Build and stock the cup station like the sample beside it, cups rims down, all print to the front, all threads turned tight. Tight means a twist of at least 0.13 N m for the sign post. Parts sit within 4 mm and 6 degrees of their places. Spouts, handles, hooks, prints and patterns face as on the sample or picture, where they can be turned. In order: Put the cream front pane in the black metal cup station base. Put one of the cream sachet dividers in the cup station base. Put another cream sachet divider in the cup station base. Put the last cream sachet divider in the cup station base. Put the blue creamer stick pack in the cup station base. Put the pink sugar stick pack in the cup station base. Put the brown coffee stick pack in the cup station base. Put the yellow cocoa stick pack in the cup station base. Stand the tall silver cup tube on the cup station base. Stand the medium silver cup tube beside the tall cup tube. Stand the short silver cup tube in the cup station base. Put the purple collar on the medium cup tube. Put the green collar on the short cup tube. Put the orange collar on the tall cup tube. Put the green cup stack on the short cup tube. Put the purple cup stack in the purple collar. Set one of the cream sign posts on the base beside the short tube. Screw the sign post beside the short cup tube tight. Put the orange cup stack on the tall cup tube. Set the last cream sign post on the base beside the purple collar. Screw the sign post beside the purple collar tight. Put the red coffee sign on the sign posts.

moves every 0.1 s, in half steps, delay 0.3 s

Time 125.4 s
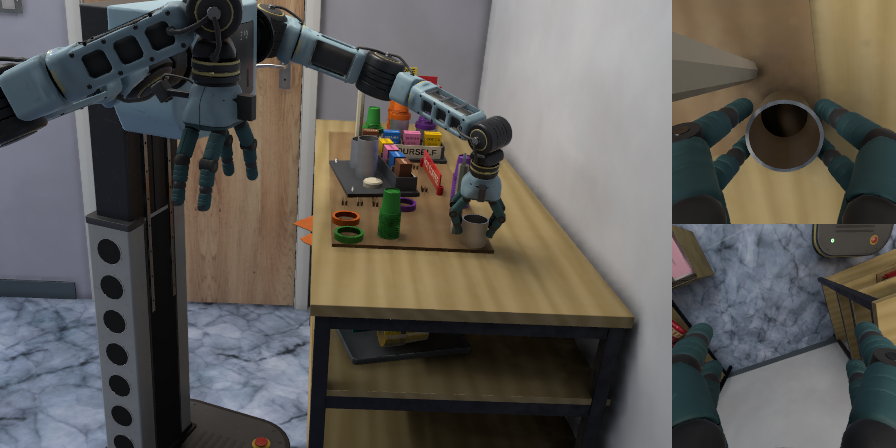C523 R465577468500600500535500594112t519434631i519566631m481566631r481434631e396555467 L584642599503598520599500483045t519530631i519469631m481469631r481531631e529571640

Lt500496499i500506499m500506499r500495499
Lt500493498i500512498m500512497r500489498
Lt500490497i500516496m500517496r500484496
Lm500516496
hold
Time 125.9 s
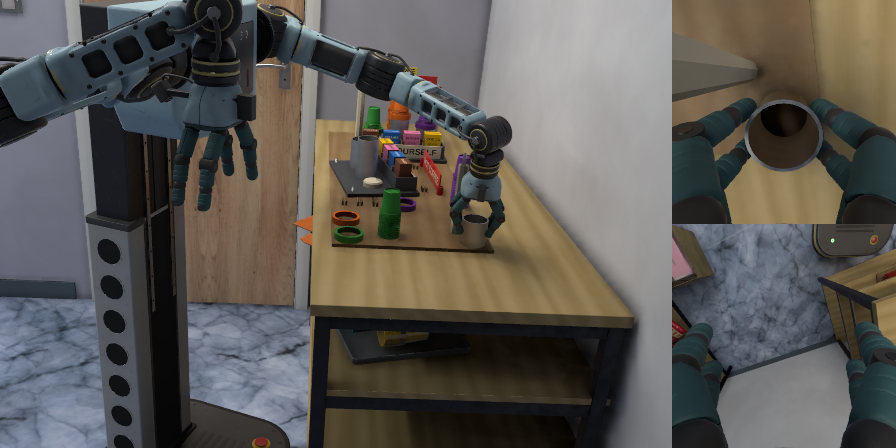C523 R465577468500600500535500594112t519434631i519566631m481566631r481434631e396555467 L584642599503598520599500483042t519529631i519471631m481470631r481530631e529571640

Lr500486497
hold
hold
L499480501
L499458501
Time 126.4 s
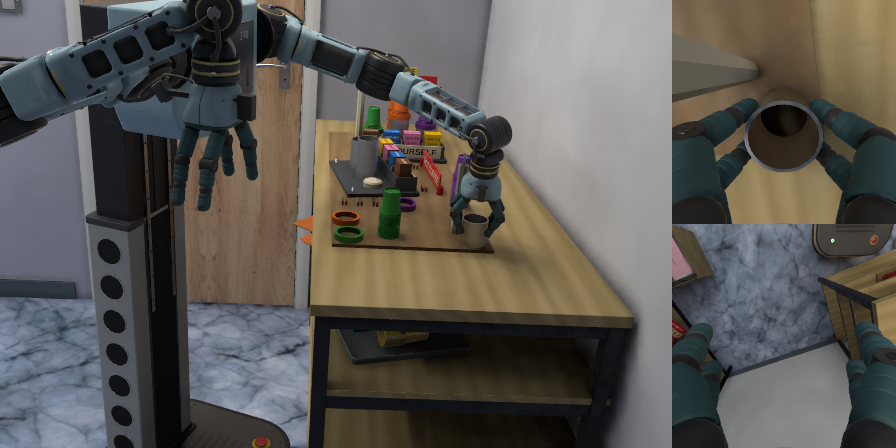C523 R465577468500600500535500594112t519434631i519566631m481566631r481434631e396555467 L584642599503598520599500483039t519528630i519472631m481471631r481528631e529571640

L499426501
L499398501
L497380503
L497370503
L499368501
